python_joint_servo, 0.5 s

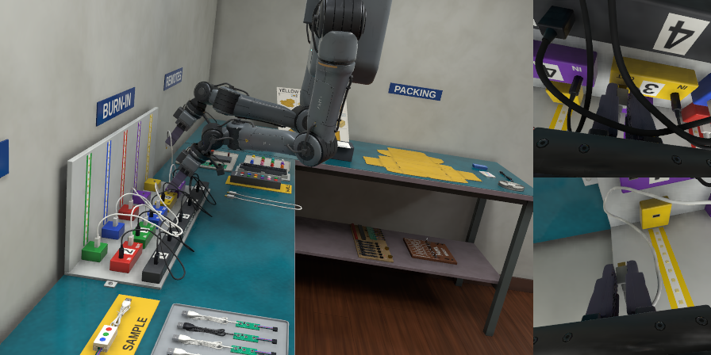R joints -1 -4 -19 105 44 -70 -28, 503 -153 157, 50 0 -86, 0 100 0, 15. L joints -4 -10 -36 85 44 -51 -10, 449 11 57, 51 -1 -86, 1 100 0, 15. Torso joints 589. Base. Camera 153 1532 605, 0 -95 -30, -99 -5 14
right.servo_j([-0.023, -0.078, -0.340, 1.824, 0.769, -1.225, -0.485])
right.gripper.move(0.015)
left.servo_j([-0.074, -0.166, -0.622, 1.490, 0.764, -0.884, -0.182])
left.gripper.move(0.015)
torso.move(0.589)
base.move(0.000, 0.000, 0.000)

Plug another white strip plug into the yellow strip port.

right.servo_j([-0.026, -0.075, -0.343, 1.827, 0.773, -1.226, -0.485])
right.gripper.move(0.000)
left.servo_j([-0.062, -0.128, -0.650, 1.446, 0.717, -0.894, -0.082])
left.gripper.move(0.000)
